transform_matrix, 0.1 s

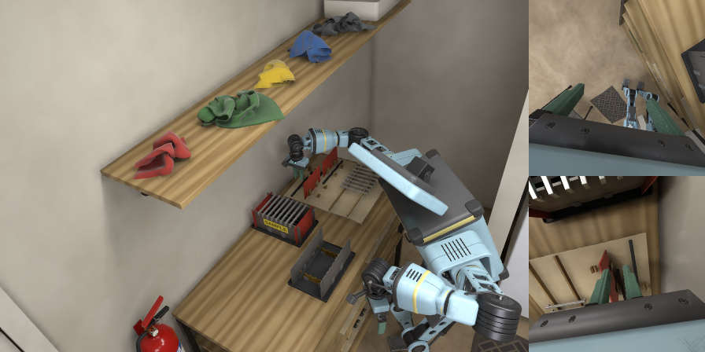R 460 -587 974, 0 0 -100, 76 -65 0, 23. L 365 318 1085, 0 0 -100, 0 -100 0, 110. Base. Camera 643 1025 2275, 0 -79 -62, -98 11 -14
right matrix: 0.650 0.760 0.001 0.460 0.760 -0.650 0.000 -0.587 0.000 0.001 -1.000 0.974; gripper: 0.023
left matrix: 1.000 0.001 0.001 0.365 0.001 -1.000 0.000 0.318 0.001 0.000 -1.000 1.085; gripper: 0.110
base: 0.000 0.000 0.000

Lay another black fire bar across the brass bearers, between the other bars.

right matrix: 0.650 0.760 0.002 0.455 0.760 -0.650 -0.005 -0.624 -0.003 0.004 -1.000 0.952
left matrix: 1.000 0.001 0.000 0.365 0.001 -1.000 0.000 0.318 0.000 0.000 -1.000 1.084
